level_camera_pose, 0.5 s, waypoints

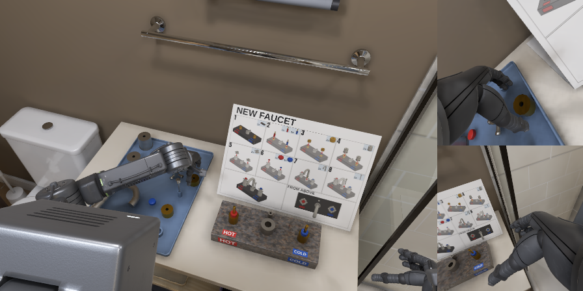R 344 623 272, -52 65 54, 81 18 56, 81, tips 13 -10 103, 18 89 104, 3 90 105, -11 90 102, -24 88 86. L -75 834 670, -1 100 0, -26 0 -97, 68, tips 12 1 105, 20 -79 105, 5 -79 106, -8 -34 55, -18 -33 50. Base. Camera 885, 1 72 69, 100 -1 0
R586656318448565554581518556081t500500500i500500500m500500500r500500500l500500500 L481708417499600500474500403068t500500500i500500500m500500500r500500500l500500500 B500500500

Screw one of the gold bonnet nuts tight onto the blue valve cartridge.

L482714417500600501476501403055t500492500i500505500m500505500
